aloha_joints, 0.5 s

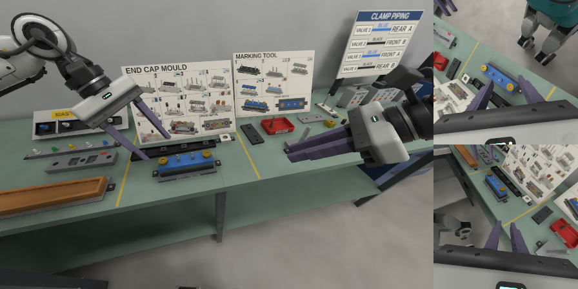R joints 79 80 -63 127 -69 63 -18, 409 -188 158, 29 60 -74, 90 -44 0, 25. L joints 95 58 -77 105 -63 87 -77, 427 180 154, -4 -45 -89, -81 54 -24, 70. Torso joints 336. Base. Head 2 44. Camera 152 3 429, 72 2 -70, 4 -100 0
[1.660, 1.019, -1.348, 1.825, -1.107, 1.521, -1.343, 0.55, 1.378, 1.399, -1.104, 2.213, -1.211, 1.107, -0.321, 0.20, 0.336, 0.000, 0.000, 0.000, 0.035, 0.769]

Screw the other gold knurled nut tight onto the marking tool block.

[1.660, 1.309, -1.314, 1.982, -1.069, 1.407, -0.837, 0.55, 1.379, 1.399, -1.104, 2.214, -1.212, 1.108, -0.319, 0.20, 0.336, 0.000, 0.000, 0.000, 0.034, 0.769]
